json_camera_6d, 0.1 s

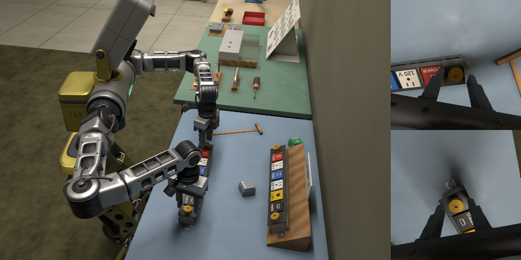R -23 235 1147, -1 81 59, -92 -24 31, 44. L 40 41 1415, -2 81 59, 52 -49 70, 44. Base. Camera 1747, 1 -81 -58
{"right": {"position": [-0.023, 0.235, 1.147], "rotation": [-0.388, 0.537, -0.749, -0.922, -0.236, 0.309], "gripper": 0.044}, "left": {"position": [0.040, 0.041, 1.415], "rotation": [-0.853, -0.322, 0.411, 0.522, -0.492, 0.697], "gripper": 0.044}, "base": [0.000, 0.000, 0.000]}

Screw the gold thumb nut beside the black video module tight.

{"right": {"position": [-0.017, 0.214, 1.119], "rotation": [-0.271, 0.493, -0.827, -0.962, -0.167, 0.215], "gripper": 0.047}, "left": {"position": [0.041, 0.024, 1.406], "rotation": [-0.934, -0.269, 0.236, 0.349, -0.543, 0.764], "gripper": 0.047}, "base": [0.000, 0.000, 0.000]}
